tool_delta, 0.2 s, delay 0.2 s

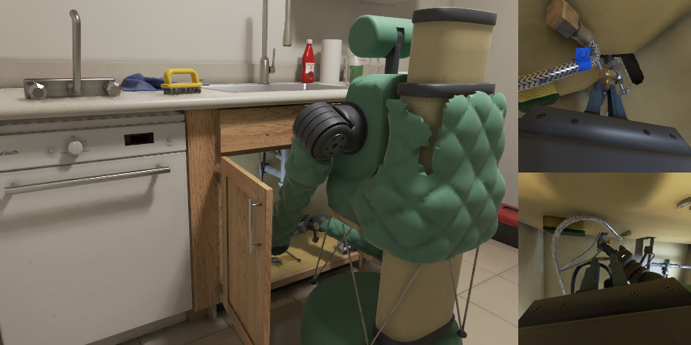R 187 813 1827, -59 38 72, -67 27 -69, 20. L 56 848 1982, 14 52 85, -72 -54 44, 12. Base. Camera 906, 0 28 96, 100 -1 0

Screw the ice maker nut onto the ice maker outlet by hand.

R500500500 L502500502568501520495 B500500499
